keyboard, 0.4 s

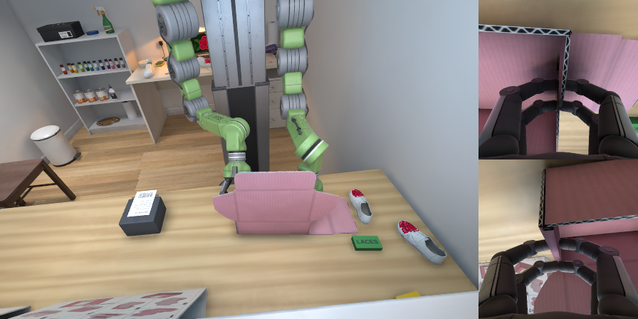R -58 616 495, -4 78 -63, 99 -4 -11, 8, tips 17 -15 132, 18 8 131, -18 7 127, -18 -7 128. L 168 661 482, -1 99 -13, 100 0 -3, 0, tips 19 9 130, 18 -5 130, -18 -7 130, -18 7 130. Base. Camera 683, -6 64 77, 100 9 0

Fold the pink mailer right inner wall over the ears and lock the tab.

R> f2 i4 q2 j2 z18 thumb 1 -8 0 index 0 13 -1 middle 0 12 2 ring 0 -12 3
